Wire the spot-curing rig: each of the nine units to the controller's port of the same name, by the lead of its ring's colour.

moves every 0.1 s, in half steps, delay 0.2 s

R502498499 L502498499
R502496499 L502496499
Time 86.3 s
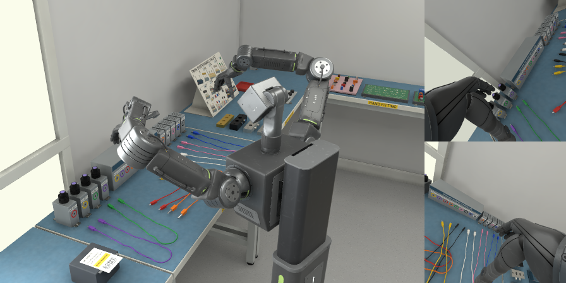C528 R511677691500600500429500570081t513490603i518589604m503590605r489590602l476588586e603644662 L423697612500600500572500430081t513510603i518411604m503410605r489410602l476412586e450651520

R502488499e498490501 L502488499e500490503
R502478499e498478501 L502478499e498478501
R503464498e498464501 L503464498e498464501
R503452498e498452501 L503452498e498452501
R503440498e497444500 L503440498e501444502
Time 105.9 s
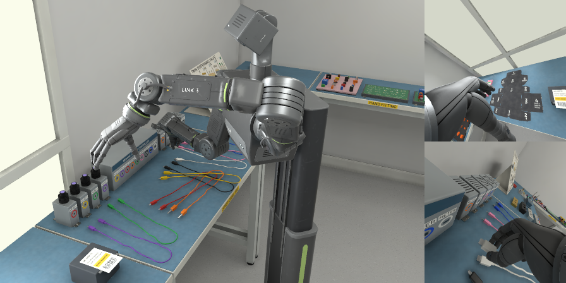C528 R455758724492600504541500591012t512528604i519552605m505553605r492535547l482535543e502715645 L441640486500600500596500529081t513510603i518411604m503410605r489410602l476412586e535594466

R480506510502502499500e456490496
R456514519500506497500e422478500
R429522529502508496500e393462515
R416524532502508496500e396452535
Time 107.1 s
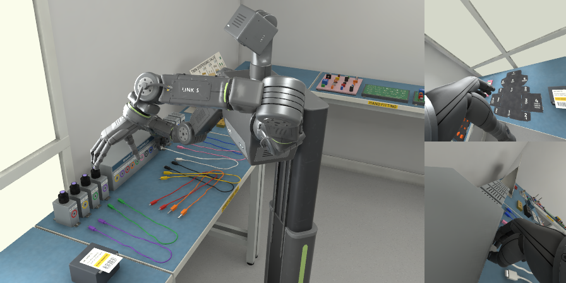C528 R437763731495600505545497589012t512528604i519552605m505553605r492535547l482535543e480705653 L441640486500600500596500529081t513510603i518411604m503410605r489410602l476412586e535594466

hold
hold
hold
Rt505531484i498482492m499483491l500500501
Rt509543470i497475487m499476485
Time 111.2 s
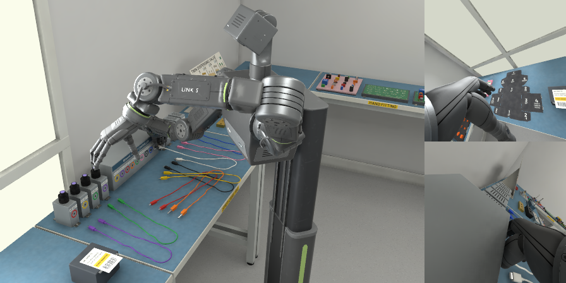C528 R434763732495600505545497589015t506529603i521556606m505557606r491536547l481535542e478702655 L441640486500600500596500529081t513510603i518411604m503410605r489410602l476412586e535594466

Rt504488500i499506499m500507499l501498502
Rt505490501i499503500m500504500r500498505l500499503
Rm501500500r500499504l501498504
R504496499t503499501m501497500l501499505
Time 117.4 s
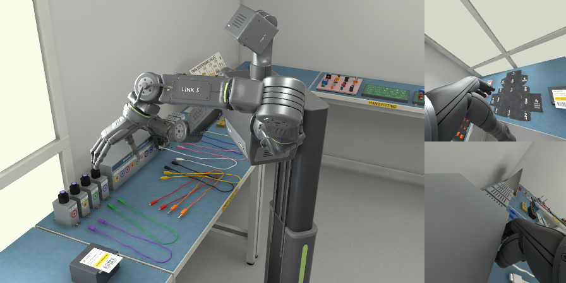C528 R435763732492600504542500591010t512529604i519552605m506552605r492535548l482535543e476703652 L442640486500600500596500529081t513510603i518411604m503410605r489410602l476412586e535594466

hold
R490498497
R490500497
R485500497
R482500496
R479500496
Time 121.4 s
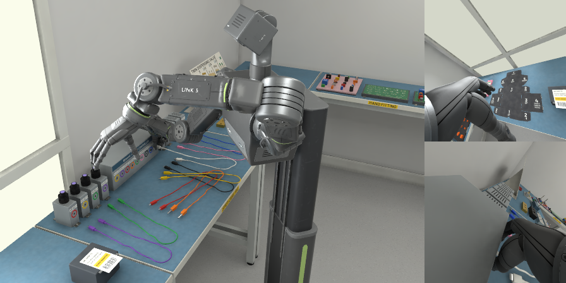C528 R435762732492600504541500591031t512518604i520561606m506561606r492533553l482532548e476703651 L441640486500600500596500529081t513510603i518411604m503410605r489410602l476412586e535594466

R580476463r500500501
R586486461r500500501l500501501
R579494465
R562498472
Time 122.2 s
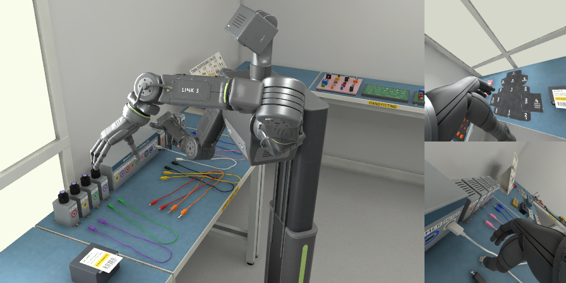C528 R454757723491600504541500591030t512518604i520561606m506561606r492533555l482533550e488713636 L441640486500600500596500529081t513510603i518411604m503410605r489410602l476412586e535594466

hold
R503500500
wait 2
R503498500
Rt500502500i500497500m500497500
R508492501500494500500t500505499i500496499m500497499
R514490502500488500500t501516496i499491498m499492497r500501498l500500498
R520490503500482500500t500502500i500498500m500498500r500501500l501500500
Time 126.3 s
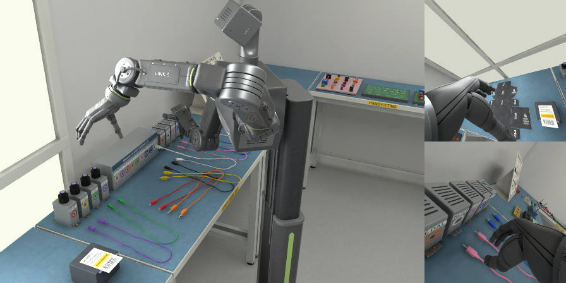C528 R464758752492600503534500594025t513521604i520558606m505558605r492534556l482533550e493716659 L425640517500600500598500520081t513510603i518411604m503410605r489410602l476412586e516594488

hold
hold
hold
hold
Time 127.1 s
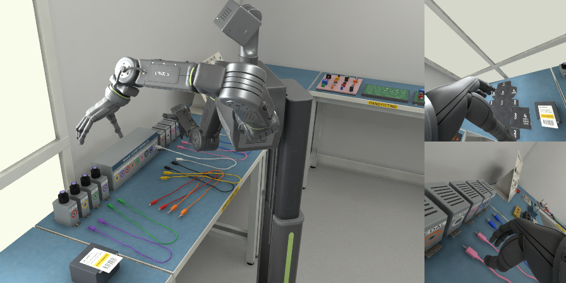C528 R464758751492600503534500594025t513520604i520558606m505558605r492534556l482533550e493716659 L425640517500600500598500520081t513510603i518411604m503410605r489410602l476412586e516594488

hold
R494520505500502500500
R486540508
R482558509500504500500
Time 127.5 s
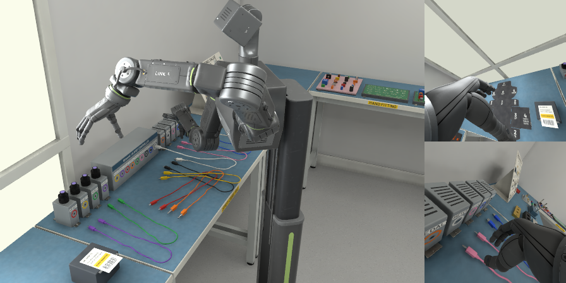C528 R464758751492600503534500594025t513520604i520558606m505558605r492534556l482533550e493716659 L425641516500600500598500520081t513510603i518411604m503410605r489410602l476412586e517594488

R482564509
R485560507
R491552505
R495544504
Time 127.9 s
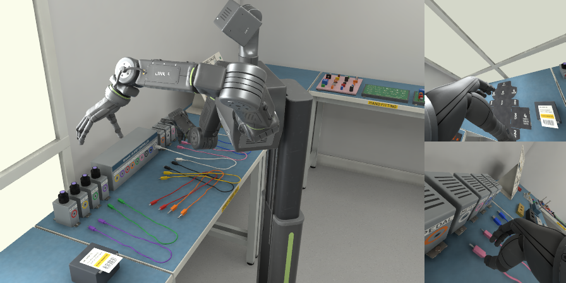C528 R462766753492600503536500593025t513521604i520558606m505558605r492534556l482533550e492715662 L425641516500600500598500520081t513510603i518411604m503410605r489410602l476412586e516594488

R500538500
R500526500
R502514499
hold
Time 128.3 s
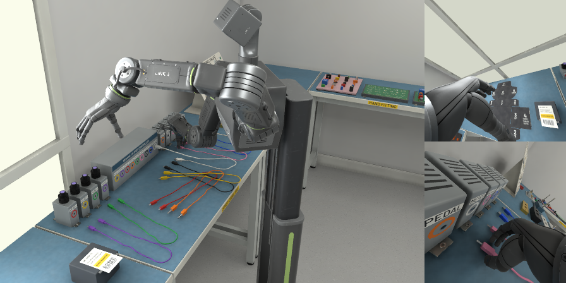C528 R461773753492600503536500593025t513520604i520558606m505558605r492534556l482533550e491715664 L425640517500600500598500520081t513510603i518411604m503410605r489410602l476412586e517594488

Rt500502500i500496500m500497500
Rt500504500i500494500m500495500
Rt500504500i500494500
Rt500504500i500494500m500495500
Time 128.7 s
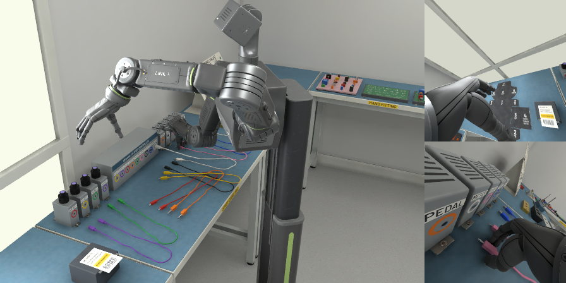C528 R461774753492600504536500593023t513521604i520556606m505558605r492534556l482533550e491715664 L425640516500600500598500520081t513510603i518411604m503410605r489410602l476412586e516594488

Rt500503500i500494500m500495500
Rt500503501i500494500m500495500
Rt500503501i500493500m500494500
Rt500499500i499498499m500494500
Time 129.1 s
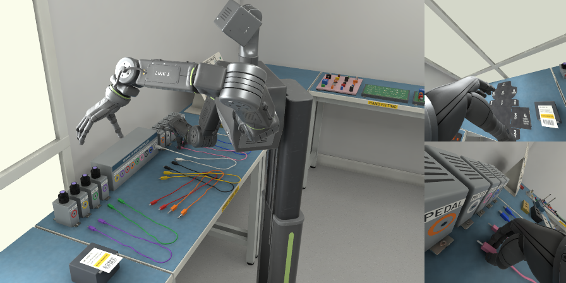C528 R461774753492600504536500593012t513526604i520549606m506553606r492534556l482533550e491715664 L425640516500600500598500520081t513510603i518411604m503410605r489410602l476412586e516594488

Rm500494500
Rt500505499i499496499m500499499
Rt501515496i499492498m499497497r500500499l500500499
Rt502522493i498488496m499493496r500500497l500500498
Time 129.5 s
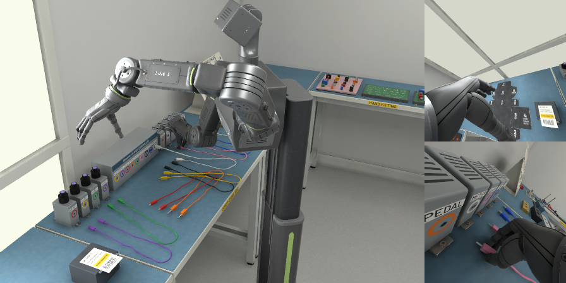C528 R461774753492600504536500593010t512524605i520547606m506548606r492534556l482533550e491715664 L425640516500600500598500520081t513510603i518411604m503410605r489410602l476412586e516594488

Rt503525491i497486495m499490496l501500498
Rm499490496r500500497l501500498
Rt503523491l501500498
R501502502r500500498l500500498
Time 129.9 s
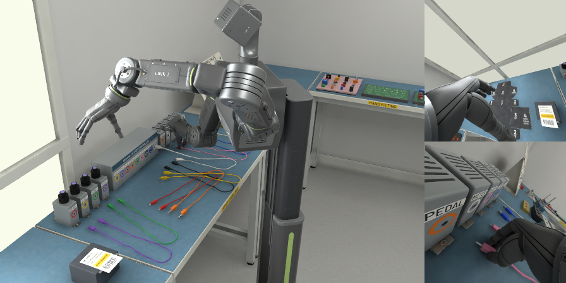C528 R461774753492600503536500593007t512527605i523545606m505548605r492534553l482533548e491715664 L425641516500600500598500520081t513510603i518411604m503410605r489410602l476412586e516594488

Ri494488495r500500498l500500498
hold
Rm500491495r500500498l500500498
R503498500
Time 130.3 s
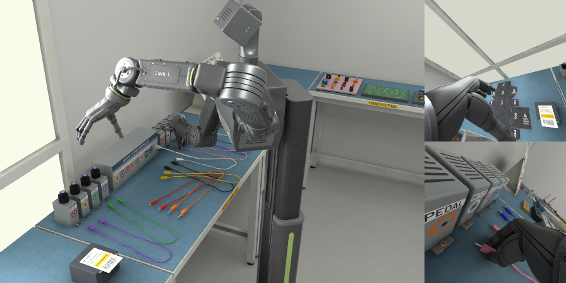C528 R460774753492600503536500593007t512527605i522544606m504547605r492534551l482533546e491715664 L425641516500600500598500520081t513510603i518411604m503410605r489410602l476412586e516594488

R503482500
R503460500t505524490r499501499l500501499
R502438503
R505426504
R517420515i495487494r500501499l500501499
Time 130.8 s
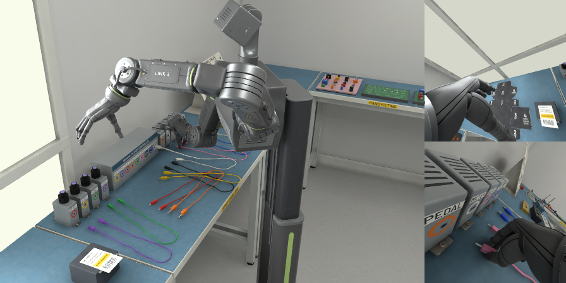C528 R461772753492600503536500593007t511527605i521545606m505548605r492534549l482533544e491715664 L425640517500600500598500520081t513510603i518411604m503410605r489410602l476412586e517594488

R532424528
R554444547500504500500
R569468560500508500500
R566492560500510500500t503522491i500483493m500492496r500501499
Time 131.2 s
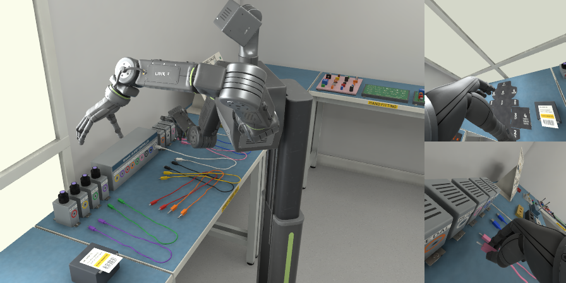C528 R462761755492600504536500593007t512528605i517547607m505547605r492535548l482535543e491715663 L425641516500600500598500520081t513510603i518411604m503410605r489410602l476412586e517594488

R554504547
R533508530
R519504515500502500500t501522491
R509502505500502500500
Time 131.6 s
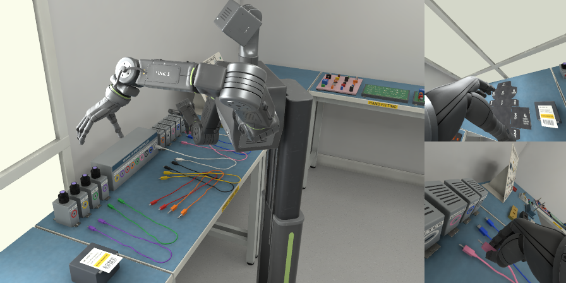C528 R472758764492600504540500592006t513528604i517547607m505547605r492536547l482535543e494714670 L425640517500600500598500520081t513510603i518411604m503410605r489410602l476412586e517594488

hold
hold
hold
hold
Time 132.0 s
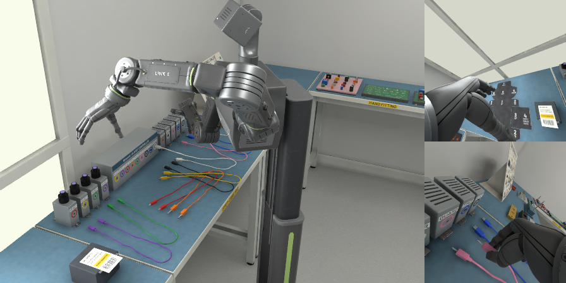C528 R474758766492600504541500591006t512528604i517547607m505547605r492536547l482535543e494714671 L425641516500600500598500520081t513510603i518411604m503410605r489410602l476412586e516594488

R481506512
R462514522501498502500t500522491
R440522534
R430524537
R436518534
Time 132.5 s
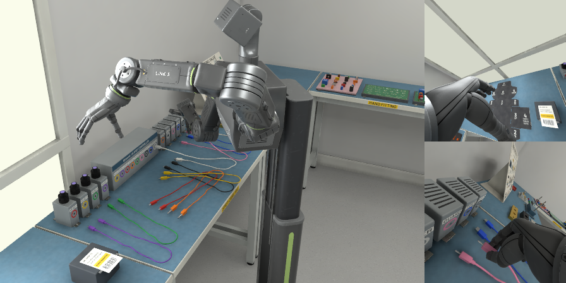C528 R471760768492600504541500591007t512528604i517547607m505547605r492536547l482535543e493713673 L425640516500600500598500520081t513510603i518411604m503410605r489410602l476412586e516594488

R445510527
R462504519
R474500512
R482498509t505522492i500485494m499490495
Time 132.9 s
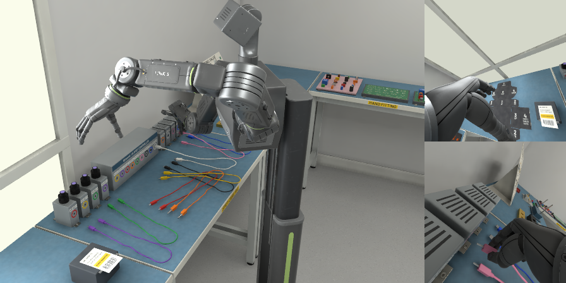C528 R461763773492600504540500591006t509528604i517546606m505548605r492536547l482535543e487708681 L425640517500600500598500520081t513510603i518411604m503410605r489410602l476412586e516594488

R485498507
R489496506i499488495
R494498502498498501500i497492497
hold
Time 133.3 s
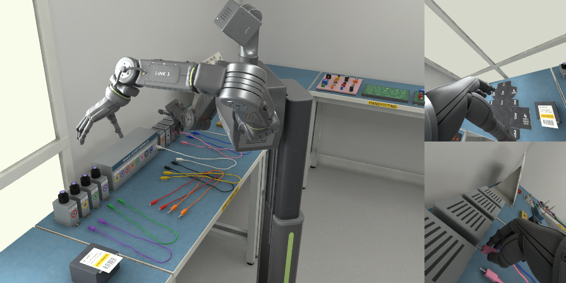C528 R457763774491600504540500591006t509527605i522543606m505548605r492536547l482535543e485705684 L425640517500600500598500520081t513510603i518411604m503410605r489410602l476412586e517594488

Rt508523491m500489495
hold
hold
R515498493t509522492i496490496m499488494
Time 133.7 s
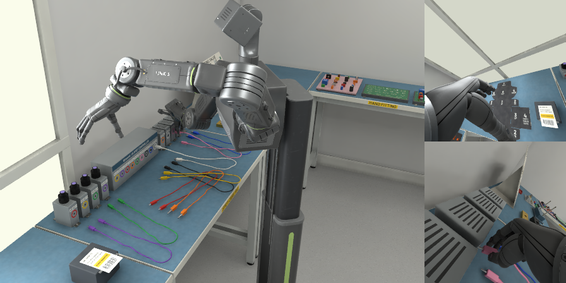C528 R457763775491600503540500592006t508528604i522544606m505549606r492536547l482535543e485704685 L425640517500600500598500520081t513510603i518411604m503410605r489410602l476412586e516594488

R527498486
R543496480
R554492476500502500500
R565484470i496487495m500490495
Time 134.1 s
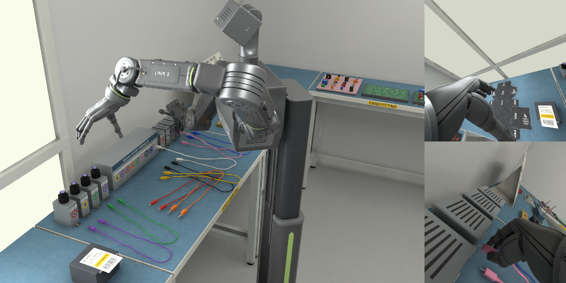C528 R458763774491600503539501592007t511528605i521545606m504548605r492536547l482535543e485705684 L425641517500600500598500520081t513510603i518411604m503410605r489410602l476412586e516594488

R576478467
R570476469500502500500
R558480473500502497500
R538486483
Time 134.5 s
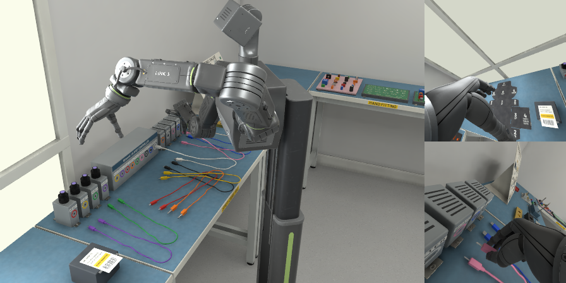C528 R468761769491600503540501592007t512528605i521546607m505548605r492536547l482535543e490710677 L425640517500600500598500520081t513510603i518411604m503410605r489410602l476412586e517594488

R521492491
hold
hold
hold
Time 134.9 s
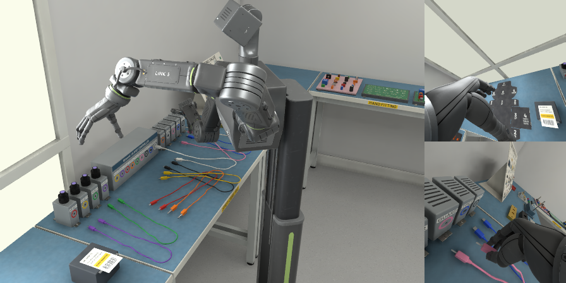C528 R474759767492600504541500591007t512528605i521546607m505548605r492536547l482535543e494713672 L425641516500600500598500520081t513510603i518411604m503410605r489410602l476412586e516594488

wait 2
R486504505501506502500
R470512513500510503500
R450520523500514503500
R441522528500516503500
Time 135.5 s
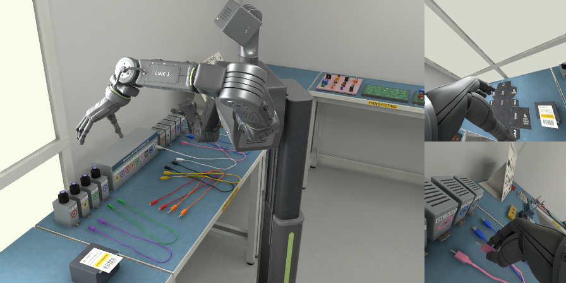C528 R473759767492600504542500591007t512528605i521546607m505548605r492536547l482535543e494713672 L425640517500600500598500520081t513510603i518411604m503410605r489410602l476412586e516594488

R444518526501514502500t506523491i496486494
R456510521
R471504512
R485500507
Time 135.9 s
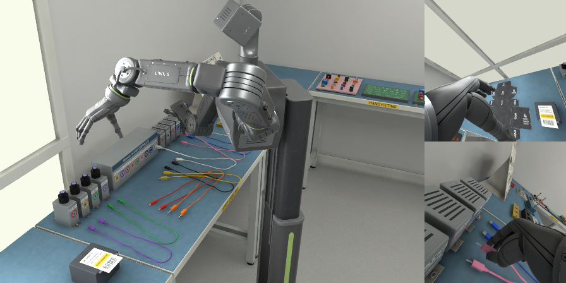C528 R465762771491600504549501587007t512527605i522545606m505548605r492536547l482535543e488709678 L425641517500600500598500520081t513510603i518411604m503410605r489410602l476412586e516594488

R494500502
R498498501501500502500
hold
hold
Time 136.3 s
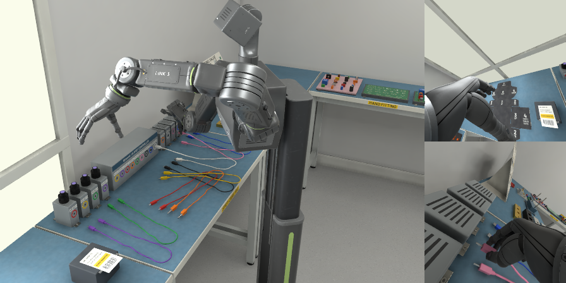C528 R462763772491599505550500586006t512527605i523545606m505548605r492536547l482535543e485706681 L425640517500600500598500520081t513510603i518411604m503410605r489410602l476412586e517594488

hold
R492498503500502500500
R483498508500504500500
R479496509t507523491i494486494
R482498509
R483496508
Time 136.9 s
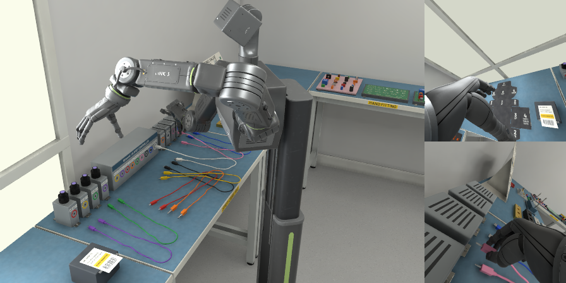C528 R460763773491599505551500586006t512527605i523545606m505548605r492536547l482535543e484706682 L425640517500600500598500520081t513510603i518411604m503410605r489410602l476412586e517594488

R488498507
R491498505
hold
hold
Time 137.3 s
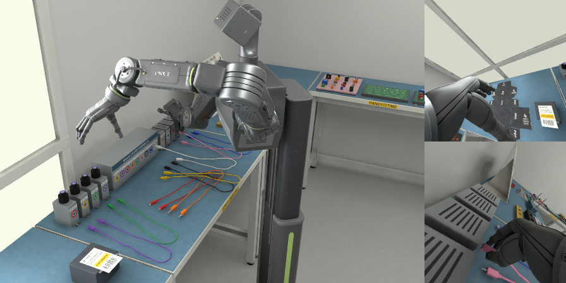C528 R457763774491599505552500586007t512527605i522545606m505548605r492536547l482535543e482703685 L425640517500600500598500520081t513510603i518411604m503410605r489410602l476412586e517594488

R500498500
hold
hold
R497498500t508529487i493483492m499489494
R496498501t510541475i491476487m499482489r500500501l500500501
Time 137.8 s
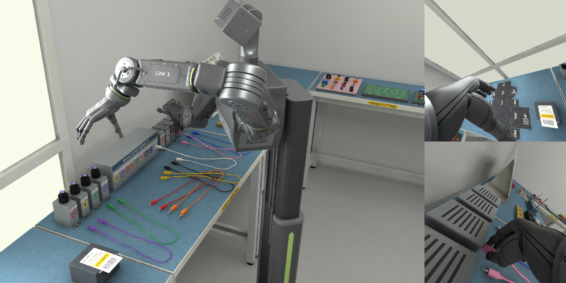C528 R457763775491599505552500586006t512527605i522545606m505548605r492536547l482535543e482703686 L425640517500600500598500520081t513510603i518411604m503410605r489410602l476412586e516594488

R491498502t511547466i490472483m499478486
R490498500t512547465i490471482m499478485
R488500501m499477485r500500499
R490500500t512546466l500500499
hold
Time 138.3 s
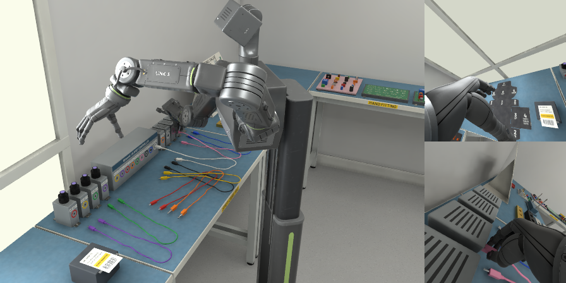C528 R456763775491599505552500586005t511529604i521545606m505547605r492536548l482535543e482702686 L425640517500600500598500520081t513510603i518411604m503410605r489410602l476412586e516594488

hold
hold
hold
R493500500
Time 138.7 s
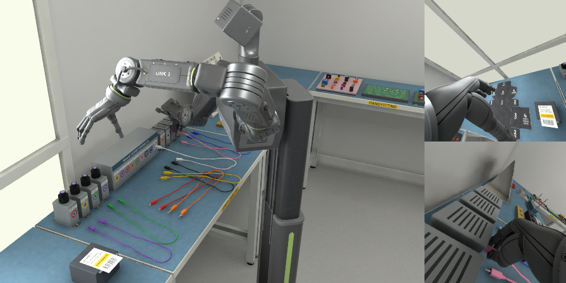C528 R455763775491599505552500586005t511529604i521545606m505547605r492536547l481535542e481701687 L426640516500600500598500520081t513510603i518411604m503410605r489410602l476412586e516594488

R490500500
R487500500
R484500499
R483500501i491469481
R483500501
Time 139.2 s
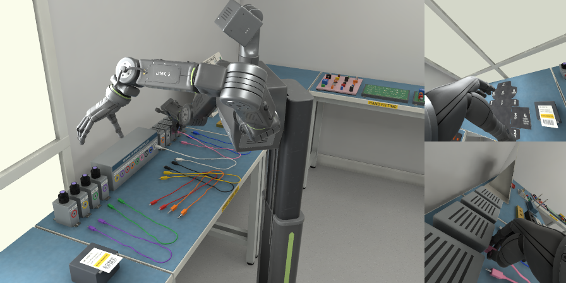C528 R455763775491599505552500585005t511529604i521546606m505548605r492536547l481535542e481701687 L426640516500600500598500520081t513510603i518411604m503410605r489410602l476412586e516594488

R483500501
R483498501
R483498501t510545467i491471483
hold
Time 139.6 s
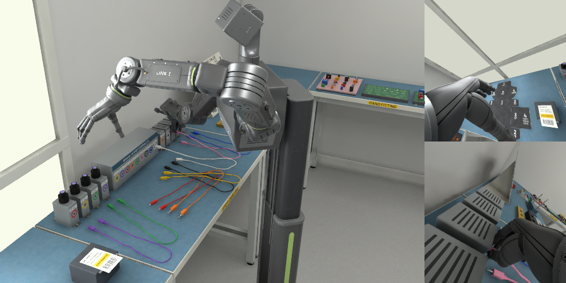C528 R454763775491599505552500585005t511530604i521546607m505548605r492536547l481535542e480700688 L426640517500600500598500520081t513510603i518411604m503410605r489410602l476412586e516594488

hold
hold
R493500500
R500498500
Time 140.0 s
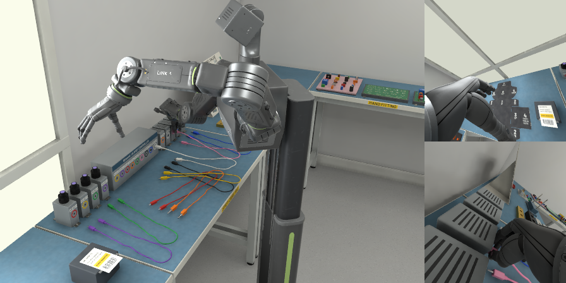C528 R453763775491599505552500585005t509530604i521546607m505548606r492536547l481535542e480699688 L426640517500600500598500520081t513510603i518411604m503410605r489410602l476412586e516594488

R506498501
R506498501
R506498501
hold
hold
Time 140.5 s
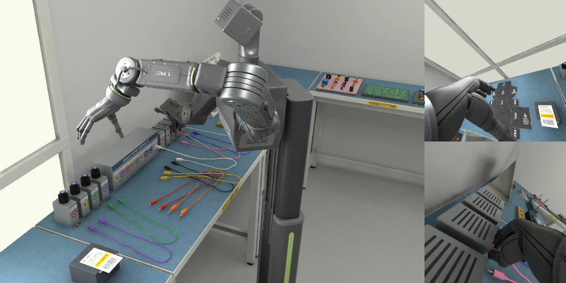C528 R454763775491599505552500585005t509530604i521546607m505548605r492536547l481535542e480700688 L425640516500600500598500521081t513510603i518411604m503410605r489410602l476412586e516594488

hold
hold
hold
Rt504527488i495485494m499487493
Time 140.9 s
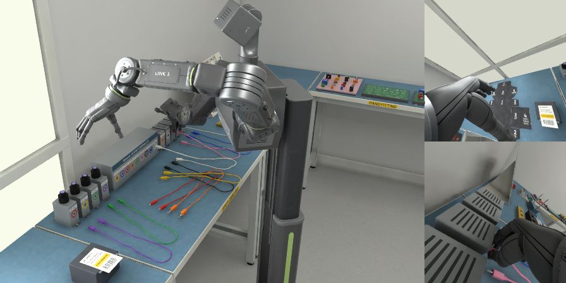C528 R454763775491599505552500586005t510529604i521546606m505548605r492536547l481535542e481701687 L425640516500600500598500521081t513510603i518411604m503410605r489410602l476412586e517594488

Rt500501500i500501500m500499500
Rt500499500i501501500m501501500
Rt501499500i502501500m501501500
Rt501499499i501502499m500502499
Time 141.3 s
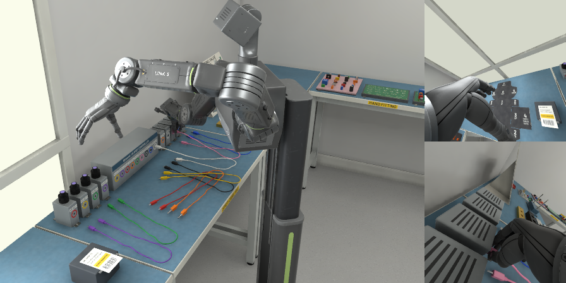C528 R454763776491599505552500586008t509527605i519547607m504549606r492536547l481535542e481701687 L425641517500600500598500520081t513510603i518411604m503410605r489410602l476412586e517594488

Rt500499499m500503499
Rt501495499i500510499m500508499r500500502l500499503
Rt502492500i499511500m501508500r500499503
Rt502495501i499508500r500498506l501499505
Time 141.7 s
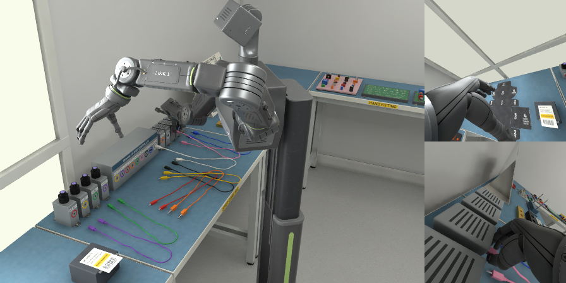C528 R454763776491599505552500586013t510525604i521549606m505552605r492536547l481535543e481701687 L425640517500600500598500520081t513510603i518411604m503410605r489410602l476412586e517594488

Rt502499501m500502501r500500504l501499502
R509488495r500500503l500500501
R523472490r500500502l500500501
R543458480500496500500
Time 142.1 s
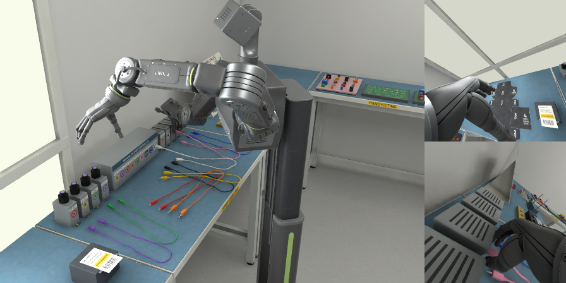C528 R454763776491599505552500586027t512519605i520559606m505559606r492535552l482533547e481701688 L425640517500600500598500520081t513510603i518411604m503410605r489410602l476412586e517594488

R567452469499488498500i500499500r500500502
R574460448499478498500t500498500i500502500m500502500l500500501
R564474423498470497500r500500501l500500501
R541488395499466496500l501500502
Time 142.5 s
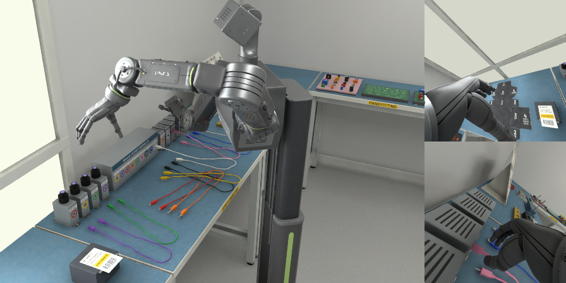C528 R461757773491599505549501587026t513520605i520558606m505559606r492534555l482533548e483705682 L425640517500600500598500520081t513510603i518411604m503410605r489410602l476412586e517594488

R515496372500466497500
R498500357500470500500
R494500351500476500500e558532372
R494502348498480501500e583526388
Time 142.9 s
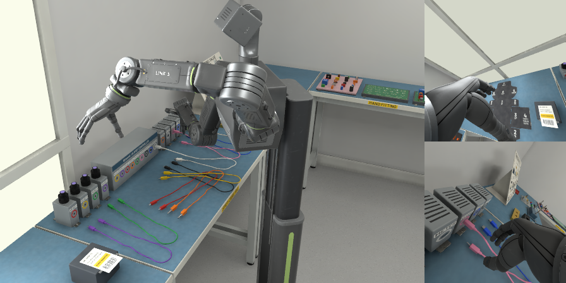C528 R467755757492600503533500594030t512518605i520561606m505561606r492534555l482533550e491714666 L425640517500600500598500520081t513510603i518411604m503410605r489410602l476412586e516594488

R498508350499482498500e609518406
R502514365497484500500e613510428
R503516389498488501500e598502450
R503514422497492502500e575500473
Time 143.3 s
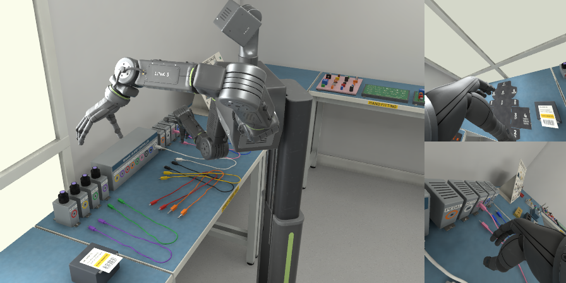C528 R466755734492600503523499597030t512518605i520561606m505561606r492534555l482533550e502719648 L425641516500600500598500520081t513510603i518411604m503410605r489410602l476412586e516594488

R502510453e552498492
Re535500506
R501504492e525500513
Re521500517
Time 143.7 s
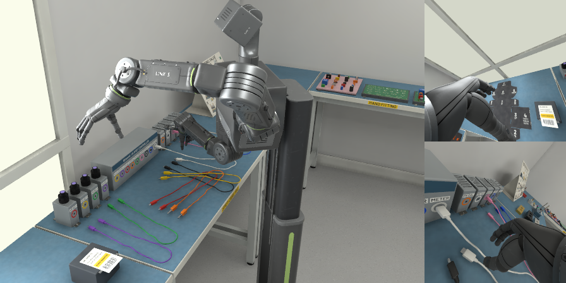C528 R466757722491600502519500598030t512518605i520561606m505561606r492534555l482533550e516719642 L425641516500600500598500520081t513510603i518411604m503410605r489410602l476412586e516594488

Re519498518
hold
R502500499
hold
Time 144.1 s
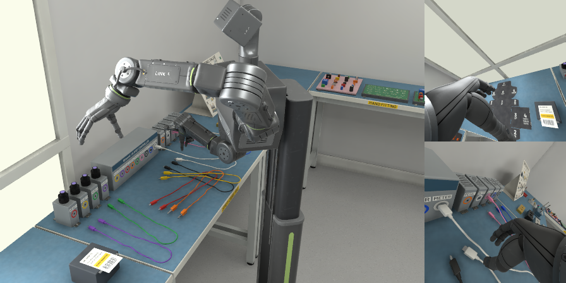C528 R466757722491600502518500598030t512518605i520561606m505561606r492534555l482533550e519719644 L425640516500600500598500520081t513510603i518411604m503410605r489410602l476412586e516594488

hold
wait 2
R494520502e506500518
R485542504500498500500e512500531
R479560506e513500543
